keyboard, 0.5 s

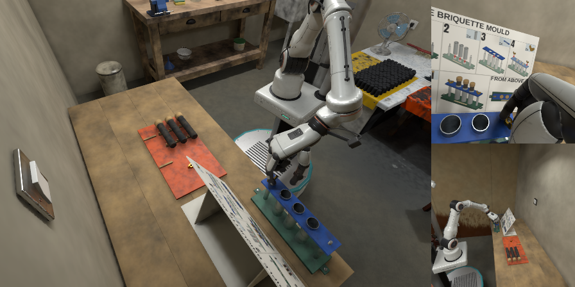R 235 634 423, 1 97 -25, -100 0 -5, 27, tips 22 30 177, 22 96 177, 9 62 105, -14 57 94, -30 55 84. Base. Camera 782, 2 74 67, 100 -3 0

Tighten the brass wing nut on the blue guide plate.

> a4 w22 z4 index -1 4 0
